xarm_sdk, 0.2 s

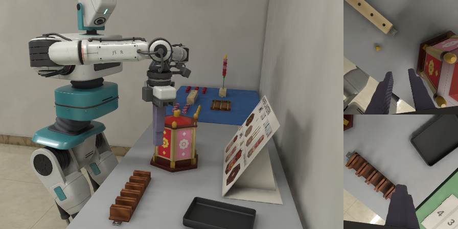R 529 -362 221, 0 0 -100, 70 -71 0, 0. L 346 91 172, 0 0 -100, 85 -52 0, 32. Base. Camera 869 -1168 559, -33 90 -28, 93 36 3
right.set_servo_cartesian([529.3, -361.9, 221.4, -179.9, 0.0, 44.5])
right.set_gripper_position(0)
left.set_servo_cartesian([346.4, 90.8, 172.0, -180.0, 0.1, 58.5])
left.set_gripper_position(213)
base.move(0.0, 0.0, 0.0)

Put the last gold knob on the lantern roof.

right.set_servo_cartesian([529.0, -361.6, 221.0, -180.0, 0.1, 44.5])
left.set_servo_cartesian([334.7, 120.9, 129.0, -179.8, 0.0, 58.5])
base.move(0.1, -0.1, 0.0)
